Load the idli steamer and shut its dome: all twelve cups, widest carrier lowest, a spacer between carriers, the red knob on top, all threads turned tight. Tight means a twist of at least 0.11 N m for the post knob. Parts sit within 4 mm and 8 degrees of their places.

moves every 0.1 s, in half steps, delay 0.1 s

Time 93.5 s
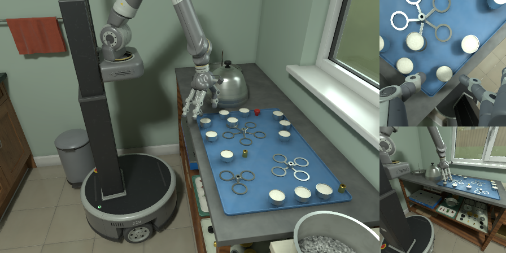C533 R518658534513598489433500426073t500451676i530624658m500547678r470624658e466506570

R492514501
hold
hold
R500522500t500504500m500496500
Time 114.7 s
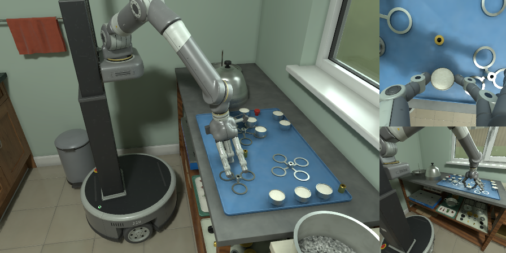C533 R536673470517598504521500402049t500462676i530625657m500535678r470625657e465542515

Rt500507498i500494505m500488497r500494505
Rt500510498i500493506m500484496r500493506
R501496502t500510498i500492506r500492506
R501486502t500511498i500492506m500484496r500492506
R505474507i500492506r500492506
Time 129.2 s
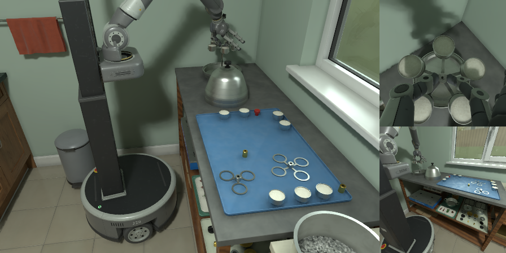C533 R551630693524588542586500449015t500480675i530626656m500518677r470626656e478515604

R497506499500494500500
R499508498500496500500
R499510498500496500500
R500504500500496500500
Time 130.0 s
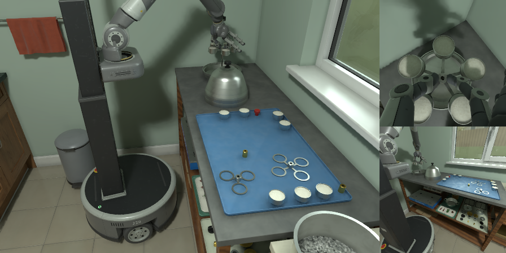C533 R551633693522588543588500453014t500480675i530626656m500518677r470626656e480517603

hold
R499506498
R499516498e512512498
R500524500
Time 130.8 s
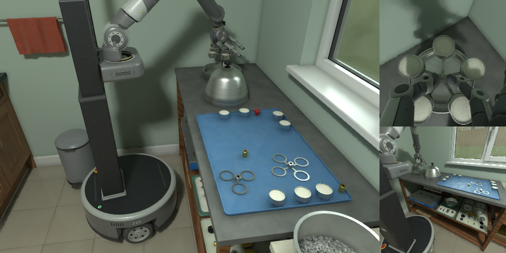C533 R551643693522588543588500453014t500480675i530626656m500518677r470626656e484522604

R500524500
R500524500
R499526498
R499526498
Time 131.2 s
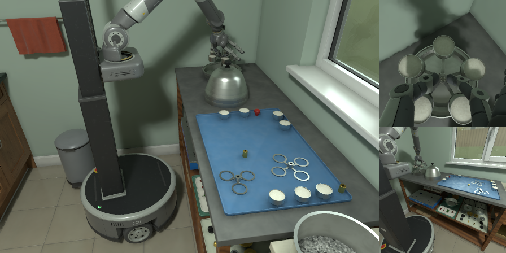C533 R551648693522588543588500453014t500480675i530626656m500518677r470626656e486525605

R498524501
R497524499
R499526498
R499526498
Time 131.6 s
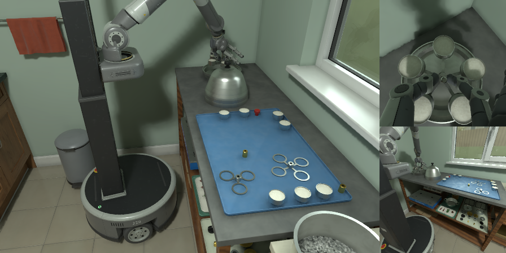C533 R551654693522588543588500453014t500480675i530626656m500518677r470626656e488528607

R499526498
R499524498
R500522500
R498520501
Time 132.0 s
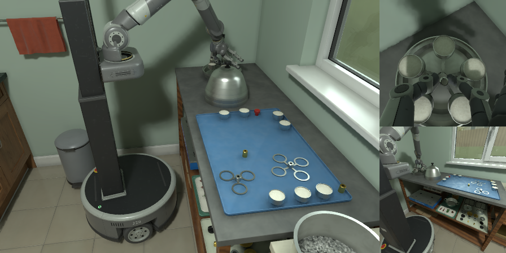C533 R551661693522588543588500453014t500480675i530626656m500518677r470626656e490531608

R497516499
R499510498
R499506498
hold
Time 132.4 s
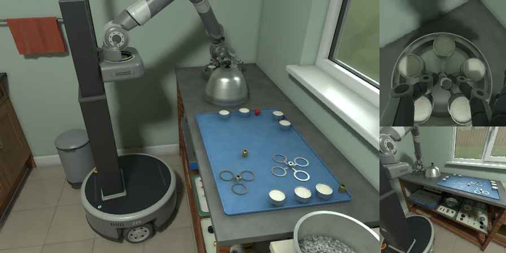C533 R551664693522588543588500453014t500480675i530626656m500518677r470626656e491533609

hold
hold
hold
hold
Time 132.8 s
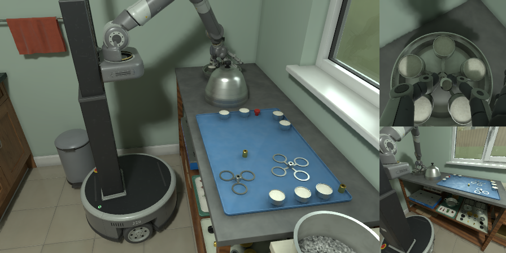C533 R551664693522588543588500453014t500480675i530626656m500518677r470626656e491533609

R500500500t500516494m500475489
R500502500t500505498m500491497
R500500500t500499500m500501500
R500496500t500498500m500502500
R500486500t500497500m500503500
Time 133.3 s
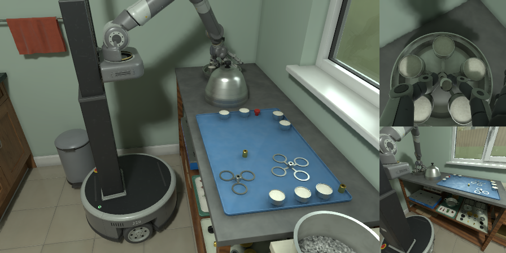C533 R551664693522588543588500453018t500478675i530626656m500519678r470626656e491533609

R499474498t500497500m500504500
R495456493t500490500m500511500
R492438486i500499501r500499501
R485428467
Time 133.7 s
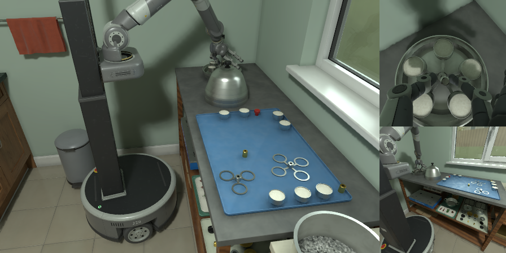C533 R550654692523587543588500453035t500470676i530625656m500528678r470625656e488527606

R482428447
R500426442502504499500
R520428450504510499500
R537438469507520497500
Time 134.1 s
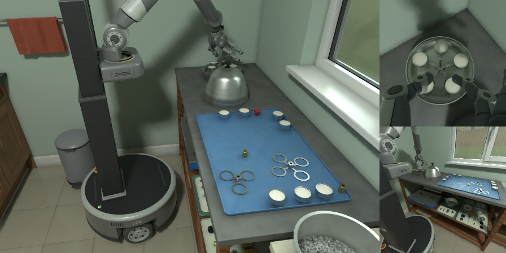C533 R550640682525587543587500451040t500467675i530625657m500531678r470625657e480516595

R547448484511526494500
R555456494510522492500
R554464497507516495500e502500499
R542480499
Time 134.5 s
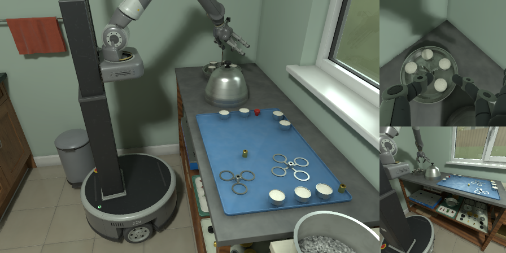C533 R560629678535583544578500437041t500467675i530625657m500531678r470625657e477513595

R528496500
R511500502499500498500
hold
hold
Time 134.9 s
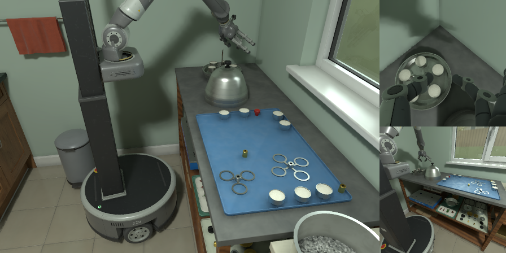C533 R565628679536582544577500436041t500467675i530625657m500531678r470625657e478514595

hold
hold
B499500495
B497500486
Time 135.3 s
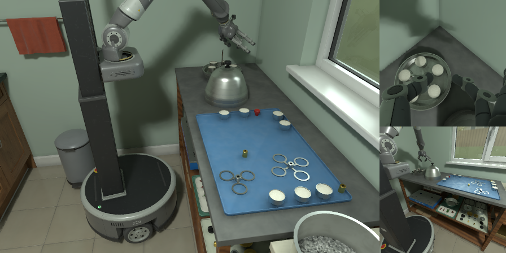C533 R566628677537582543576500435041t500467675i530625657m500531678r470625657e478514595

R501500497 B495500476
B494500466
R501500497 B492500457
R501500497 B491500449
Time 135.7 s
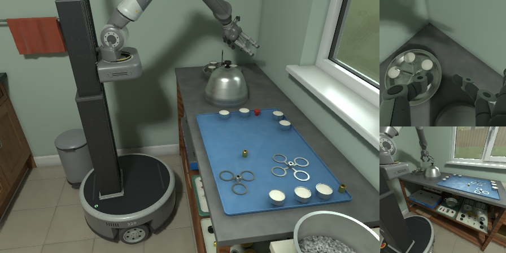C533 R572628660541582539570500428041t500467675i530625657m500531678r470625657e477514586

R500498496502502499500 B489501442
B488501435
R499500498 B487501431
B486501427
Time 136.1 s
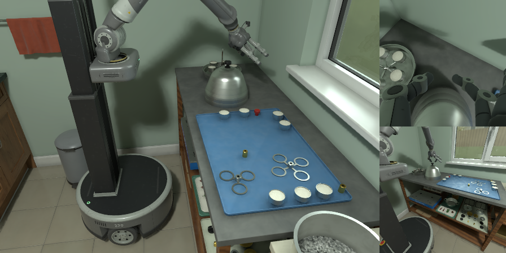C533 R579627624549582531554500416041t500467675i530625657m500531678r470625657e471514570

B485501423
B485501421
R499500498 B485501421
B485501422
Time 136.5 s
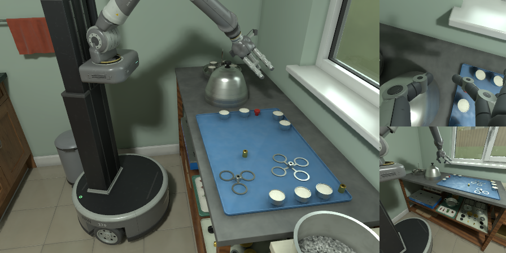C533 R577628572555582517529500404041t500467675i530625657m500531678r470625657e460514552

B486501424
B486501427
B487501431
B488501436
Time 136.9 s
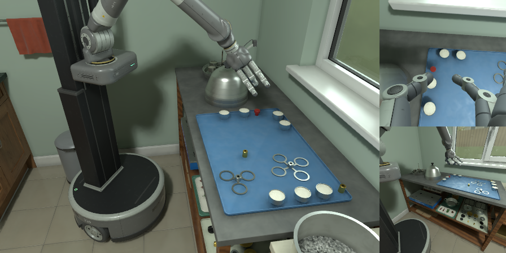C533 R567628537557582506510500400041t500467675i530625657m500531678r470625657e446515537

B489501443
R501500502 B491501451
B493501460
R501500504 B494501469
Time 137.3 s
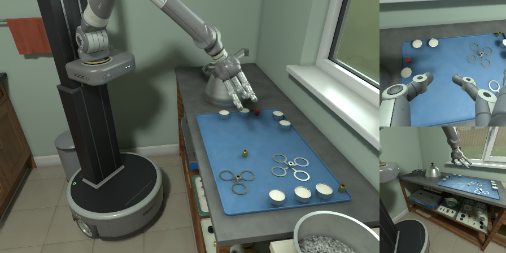C533 R553628508557582496493500400041t500467675i530625657m500531678r470625657e435514529

B495501478
B497500487
R501500504 B501500493
B507500486
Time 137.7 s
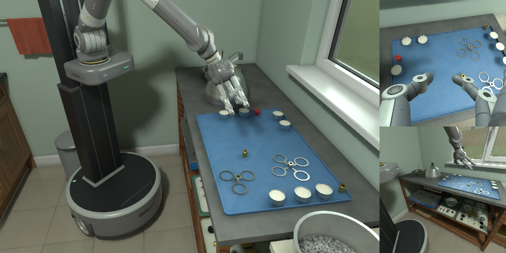C533 R550627503557582494489500401041t500467675i530625657m500531678r470625657e432514528

B514500469
R499502492 B521499451
B526499440
R498500494 B528499436
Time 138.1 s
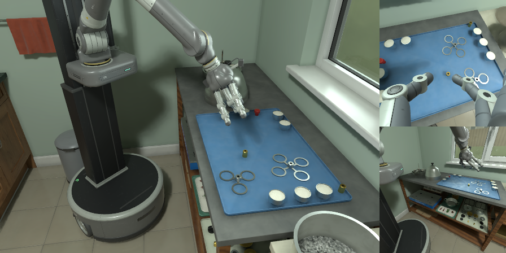C533 R543628471556582485475500403041t500467675i530625657m500531678r470625657e431514516

B527499438
B524499445
B518499458
R501500502 B510500475
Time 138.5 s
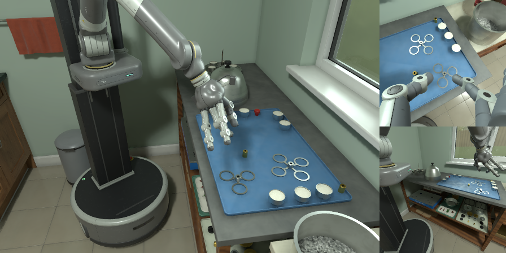C533 R531628441553582478461500408041t500467675i530625657m500531678r470625657e426514500

R502498506
hold
R501498504
hold
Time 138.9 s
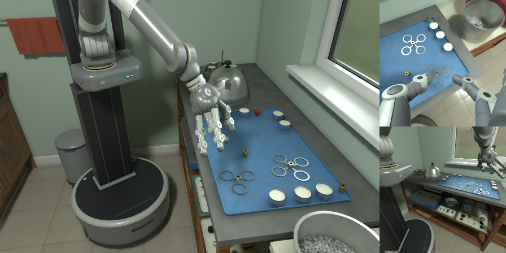C533 R531627441553582477460500408041t500467675i530625657m500531678r470625657e426514499

hold
R500500500
hold
hold
hold
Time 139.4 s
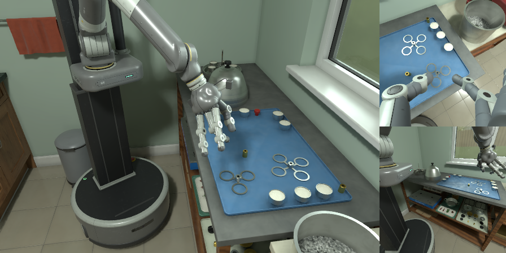C533 R532628441553582477460500408041t500467675i530625657m500531678r470625657e426514500

B503500503
B513500514
B528501530
R506504500 B542501543
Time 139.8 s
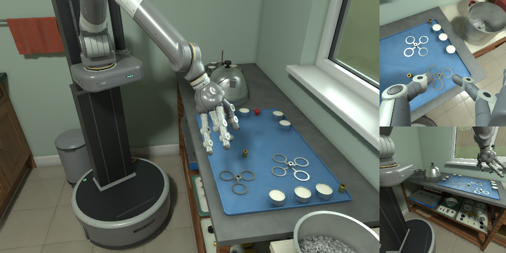C533 R545627444555582481467500406041t500467675i530625657m500531678r470625657e433514497

B551502551
R502500499 B555503557
R501500504 B554503557
B548502550
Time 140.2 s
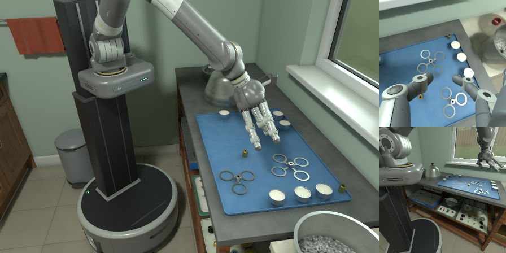C533 R576628454557582489481500402041t500467675i530625657m500531678r470625657e460514488

B539501541
B525501528
R496496500 B510500513
R495496498
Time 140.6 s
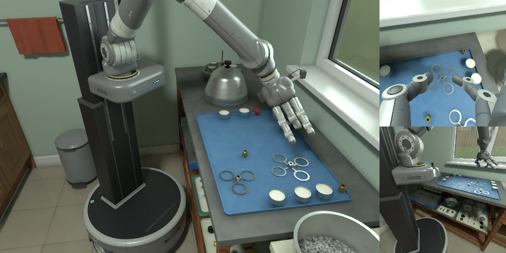C533 R592628461557582494490500401041t500467675i530625657m500531678r470625657e475514485

hold
hold
hold
hold
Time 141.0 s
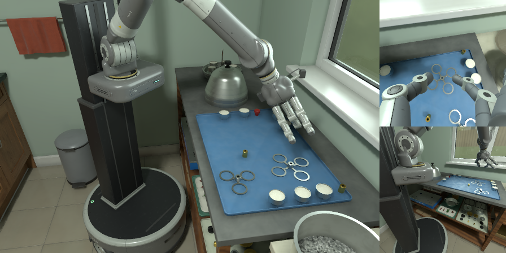C533 R592628460557582494490500401041t500467675i530625657m500531678r470625657e474514485

hold
hold
hold
R509506490
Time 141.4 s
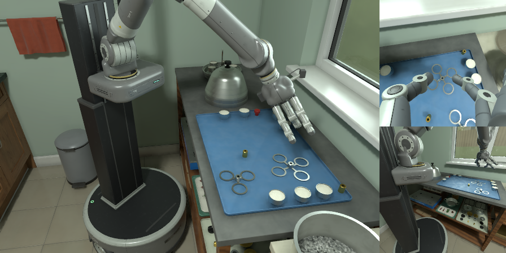C533 R592628461557582494490500401041t500467675i530625657m500531678r470625657e474514485

R523514476
R540530459500502500500
R555544447499504498500
R564554444499504496500
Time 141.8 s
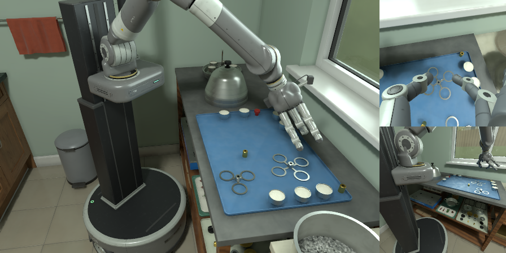C533 R602635451557582493488500401041t500467675i530625657m500531678r470625657e481523480

R567556445499506496500
R569556446499508496500
R569556446498510494500
R569558444498510494500
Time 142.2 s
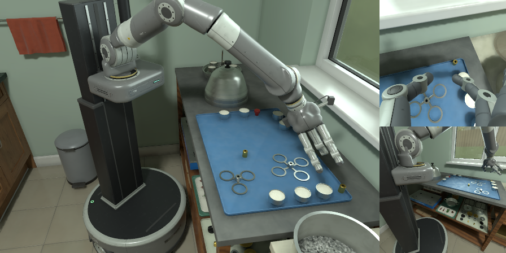C533 R616646441558581491484500401041t500467675i530625657m500531678r470625657e494541476

R566556443498508494500
R558554448498506494500
R547548459499504496500
R530536472
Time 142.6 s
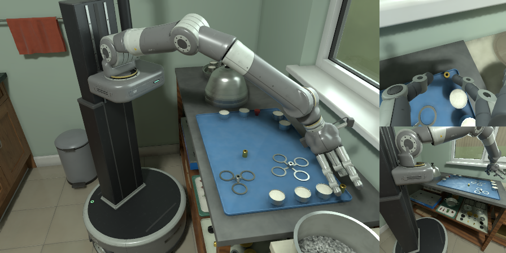C533 R629659429560579488479501402041t500467675i530625657m500531678r470625657e504564474

R517524483
R508510493
hold
R500500500
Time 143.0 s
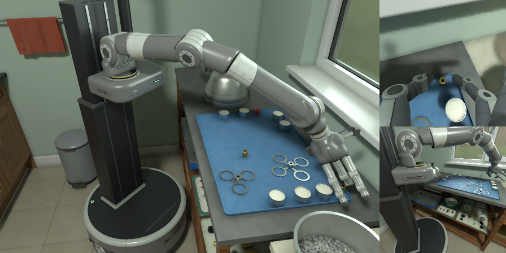C533 R631662428560579487479500402041t500467675i530625657m500531678r470625657e506570475

hold
hold
hold
R497522499t500504500m500496500
R497542497
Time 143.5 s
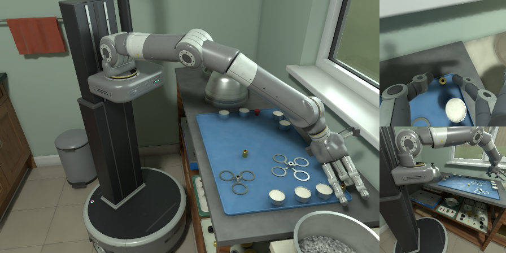C533 R630663427560579487479500402040t500468675i530625657m500530678r470625657e506571474

R499550496m500496500
R500540496t500504500m500496500
R499530498t500504500m500496500
R500522500m500496500
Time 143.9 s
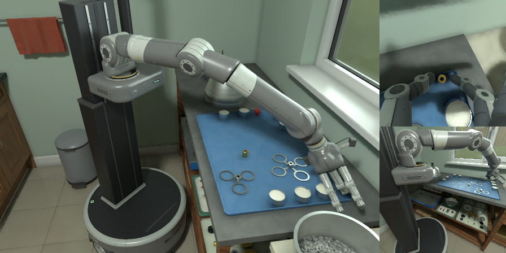C533 R630673427560579487479500402028t500473675i530625657m500525678r470625657e507578474

R500510500t500504500m500496500
R498504501t500504500m500496500
Rm500496500
Rt500504500m500496500
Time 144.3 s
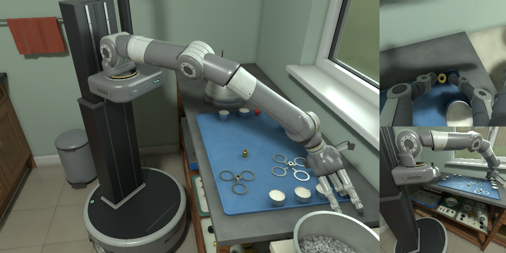C533 R630674427560579487479500402021t500476675i530625657m500521678r470625657e507579474

Rm500496500
Rt500504500m500496500
Rt500501500m500497499
Rt500505498i500495504m500491496r500495504
R501498502t500509496i500493506m500485493r500493506
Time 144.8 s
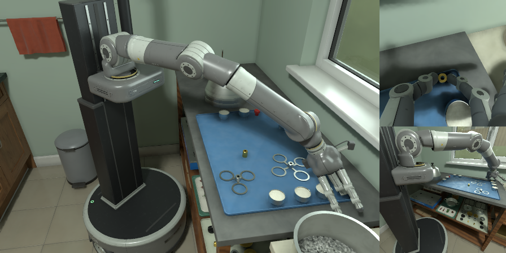C533 R630674427560579487479500402016t500478676i530624658m500518678r470624658e507579474

R498480507500498500500t500510496i500492506m500484494r500492506
R494460517500496500500t500511496i500492506r500492506
R487444539500494500500i500492506r500492506
R479440563500490500500i500492505r500492505e476406498
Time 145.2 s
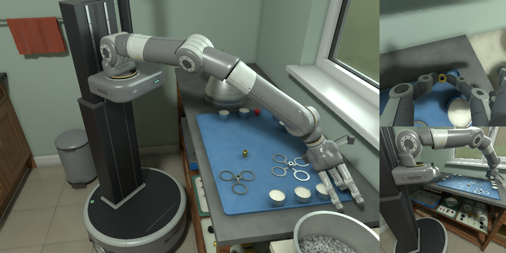C533 R628667431561579489482500402014t500479675i530614665m500517677r470614665e505569474

R475444582500488500500i500492505r500492505e471404502
R472452590500486500500i500492505r500492505
R471458594501486502500i500492505r500492505
R470464597501486502500i500492505r500492505
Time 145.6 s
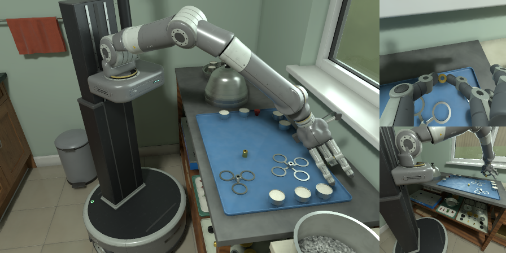C533 R622656450562578494491499400014t500479675i530604671m500517677r470604671e499549476

R472468600501484502500i500491504r500491504
R472470600503484501500
R471472599503484501500
R471474599501482502500
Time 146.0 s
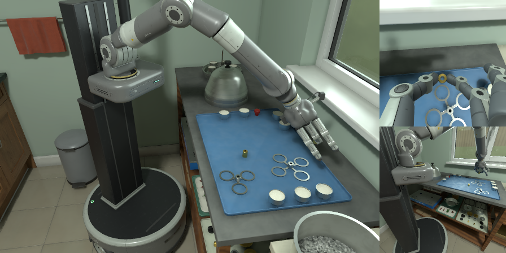C533 R616649472562579501502500400014t500479675i530595676m500517677r470595676e494536481

R472476600500482500500
R472478600500482500500
R472478600503480501500
R472480600503480501500
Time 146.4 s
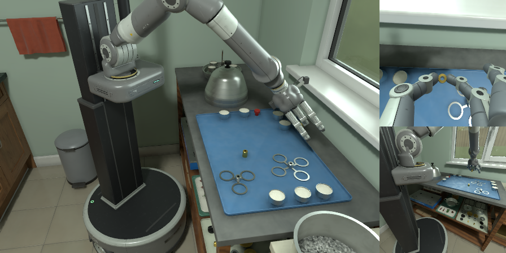C533 R609644495561578510516499401014t500479675i530595676m500517677r470595676e491527486

R471482599501482502500
R472480602500480500500
R472480602500480500500
R471484599501480502500
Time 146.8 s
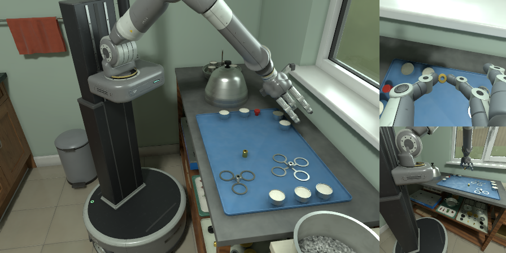C533 R602640517559579518530499405014t500479675i530595676m500517677r470595676e488520492

R472484600503480501500
R472484600503480501500
R471484599500480500500
R472484602500480500500
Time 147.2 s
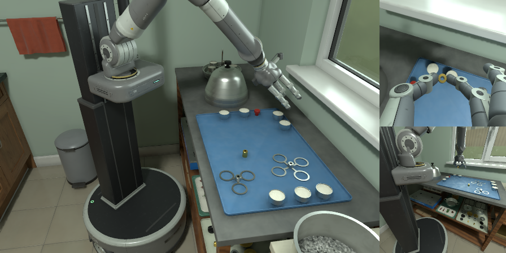C533 R595636542555579528546499411014t500479675i530595676m500517677r470595676e487516498

R472484602501480502500
R472484600501480502500
R472486600500480500500
R472486602502480499500
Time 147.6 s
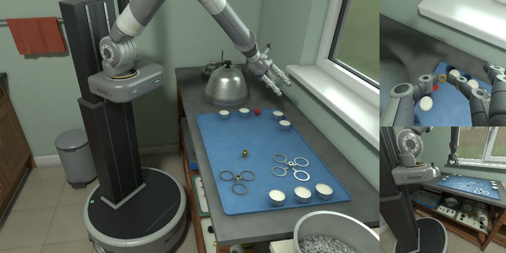C533 R589633562550579535557500418014t500479675i530595676m500517677r470595676e487514505

R472486602502480499500
R473486600500482500500e508496531
R472484600500482500500
R472484602500482500500
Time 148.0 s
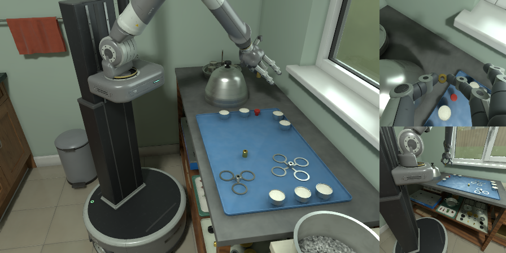C533 R583630585545579542568500427014t500479675i530595676m500517677r470595676e489513513

R472486602500482500500
R472486602500482500500
R472486600502482499500
R472488600502484499500
